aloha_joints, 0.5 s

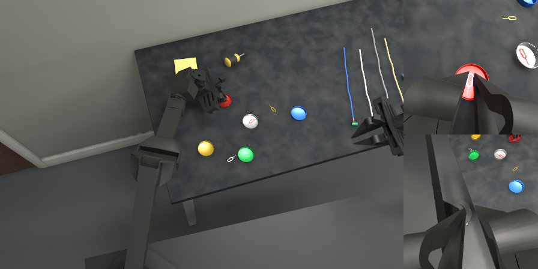R joints 38 -6 124 38 43 108, 303 -173 959, 5 57 -82, 100 -8 1, 16. L joints 24 59 47 36 65 99, 579 119 812, -3 -57 -82, -100 3 2, 8. Camera 56 298 1804, 38 -8 -92, -22 -98 -1
[0.422, 1.032, 0.820, 0.625, 1.136, 1.736, 0.12, 0.659, -0.105, 2.157, 0.660, 0.756, 1.886, 0.24]

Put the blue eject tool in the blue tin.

[0.462, 1.058, 0.725, 0.479, 1.199, 1.856, 0.00, 0.659, -0.105, 2.157, 0.660, 0.756, 1.886, 0.24]
